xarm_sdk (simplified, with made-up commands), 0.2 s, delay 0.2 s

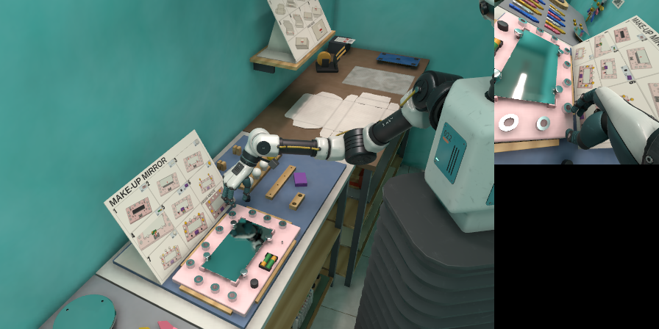R 497 -399 82, 0 -1 -100, 89 45 -1, 32, tips 16 23 125, 23 70 126, 6 71 126, -10 41 66, -22 39 60. Base. Camera 574 659 1024, -8 -80 -60, -99 13 -3
arm.set_servo_cartesian([496.7, -399.5, 82.3, -179.6, 0.2, 116.5])
arm.set_gripper_position(287)
arm.move_thumb(15.5, 22.8, 124.6)
arm.move_index(23.4, 69.9, 125.6)
arm.move_middle(6.0, 70.6, 125.7)
arm.move_ring(-9.7, 40.7, 66.1)
arm.move_little(-21.5, 38.8, 59.6)
base.move(0.0, 0.0, 0.0)

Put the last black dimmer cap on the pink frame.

arm.set_servo_cartesian([464.6, -461.6, 67.4, -180.0, 0.0, 130.2])
arm.move_thumb(15.5, 22.1, 125.1)
arm.move_middle(6.3, 70.8, 125.8)
arm.move_ring(-9.7, 40.8, 65.9)
arm.move_little(-21.6, 39.3, 59.4)
base.move(0.0, -0.1, 0.0)
